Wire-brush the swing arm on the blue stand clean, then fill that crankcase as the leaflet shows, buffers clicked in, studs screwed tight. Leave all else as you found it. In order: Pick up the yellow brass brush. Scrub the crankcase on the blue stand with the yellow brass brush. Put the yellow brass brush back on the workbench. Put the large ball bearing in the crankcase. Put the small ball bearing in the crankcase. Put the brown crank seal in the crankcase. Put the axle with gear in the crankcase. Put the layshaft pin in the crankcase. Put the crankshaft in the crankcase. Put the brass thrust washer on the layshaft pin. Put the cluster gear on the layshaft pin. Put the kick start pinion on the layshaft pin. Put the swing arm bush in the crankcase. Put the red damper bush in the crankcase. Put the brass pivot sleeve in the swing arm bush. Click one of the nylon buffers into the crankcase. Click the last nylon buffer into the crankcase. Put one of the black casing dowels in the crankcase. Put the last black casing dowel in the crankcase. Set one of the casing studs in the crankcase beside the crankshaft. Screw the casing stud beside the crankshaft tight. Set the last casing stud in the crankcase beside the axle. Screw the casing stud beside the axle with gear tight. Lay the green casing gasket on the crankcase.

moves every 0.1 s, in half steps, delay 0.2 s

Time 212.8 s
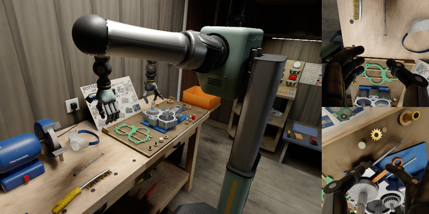C524 R478623566501600500573500568040t500470645i523600631m500528647r477597634e542512569 L436596443500600500420500560042t500531644i523470646m500471646r477471646e455503376

R495514524500426500500r500503497e484514484
R500514520502426500500i500503497
R500514516500426500500i500501499r500505496
R498518518500440502500
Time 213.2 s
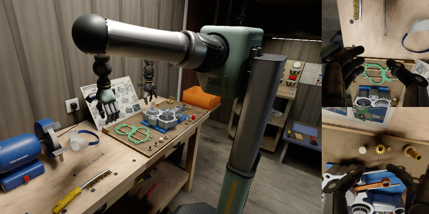C524 R475627572501600500526500597042t500470645i523603629m500529647r477595636e540515567 L436596443500600500420500560042t500531644i523470646m500471646r477471646e455504376

R499540522500466502500
R500546518500486500500r500504496
R501540510r500504497
R502524502
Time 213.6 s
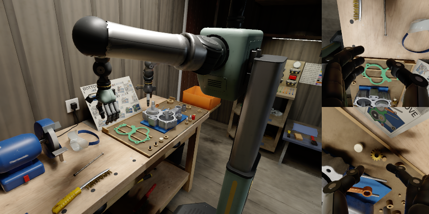C524 R474633576500600500490500599042t500470645i523603629m500529647r477599632e537519564 L436596443500600501420500560042t500531644i523470646m500471646r477471646e455504376

Rr500504496
R504500500r500502498
hold
hold
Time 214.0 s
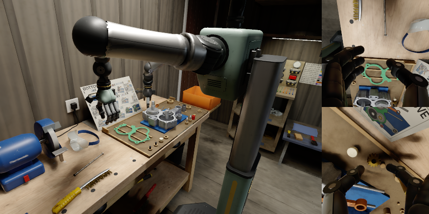C524 R474638577501600500489500599042t500470645i523603629m500529647r477602630e537522563 L436596443500600500420500560042t500531644i523470646m500471646r477471646e455504376

hold
R502510498500498500500
R502522496500494500500
R504526497
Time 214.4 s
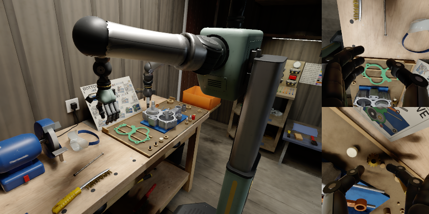C524 R474638577500600500489500599042t500470645i523603629m500529647r477603629e537522563 L436596443500600500420500560042t500531644i523470646m500471646r477471646e455504376

R502524498500498502500
R502524498
R504520500
R504512498
